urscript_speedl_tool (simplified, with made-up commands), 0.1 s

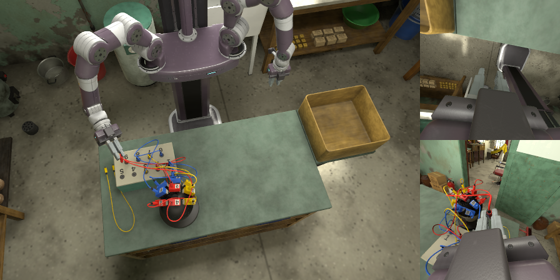R -353 1103 424, 51 28 -81, -75 -31 -59, 11. L 319 1195 843, -1 100 0, -98 -1 -20, 26. Base. Camera 1446, 1 91 41, 100 -1 0

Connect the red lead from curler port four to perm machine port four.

right: speedl(in_tool([-0.200, -0.008, 0.030, 1.14, -0.12, -0.05]), a=5)
right: rq_move(254)
left: speedl(in_tool([-0.001, 0.003, -0.001, 0.00, 0.00, 0.00]), a=5)
left: rq_move(184)
set_base([0.000, 0.000, 0.00])
